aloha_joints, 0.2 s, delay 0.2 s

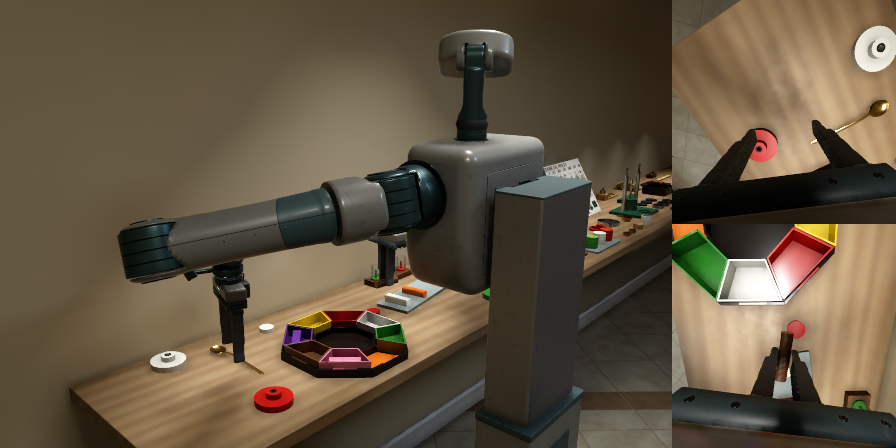R joints 62 52 -76 118 -110 90 -17, 507 -267 113, 0 0 -100, 99 -16 0, 20. L joints 77 66 -97 125 75 -78 -49, 457 344 122, -1 0 -100, 94 -35 -1, 95. Torso joints 857. Base. Camera -639 1086 764, 69 -68 -26, -71 -71 -1
[1.345, 1.145, -1.695, 2.181, 1.303, -1.358, -0.857, 0.74, 1.077, 0.905, -1.329, 2.064, -1.913, 1.575, -0.292, 0.16, 0.857, 0.000, 0.000, 0.000]

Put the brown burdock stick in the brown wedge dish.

[1.344, 1.146, -1.695, 2.182, 1.303, -1.357, -0.857, 0.74, 1.131, 0.604, -1.429, 2.089, -1.939, 1.646, -0.601, 0.14, 0.858, 0.000, 0.000, 0.000]
